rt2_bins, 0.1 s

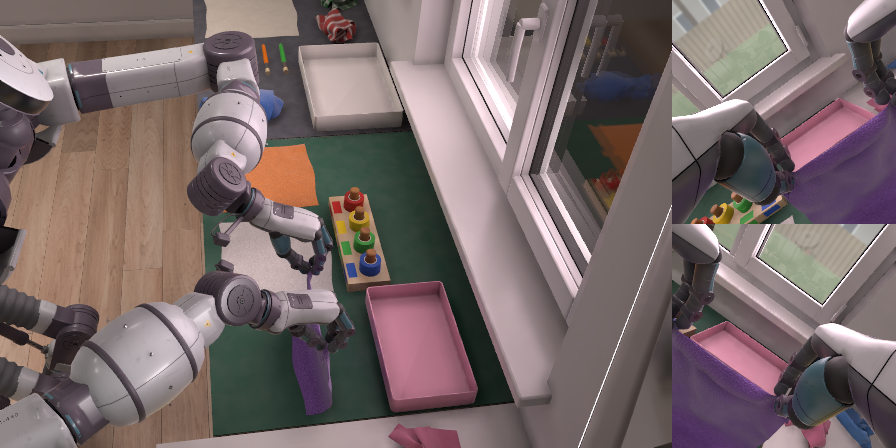R 747 -329 189, 24 5 -97, 95 20 25, 0, tips 22 51 152, 29 70 154, 6 69 153. L 725 -145 191, 25 0 -97, -97 0 -25, 0, tips 22 -50 152, 30 -70 154, 6 -67 154. Base. Camera 675 -1175 1287, 7 72 -69, 100 -6 4

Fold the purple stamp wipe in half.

0 132 129 123 129 126 128 255 128 128 128 128 128 128 128 128 128 132 128 123 128 125 128 255 128 128 128 128 128 128 128 128 128 128 128 128
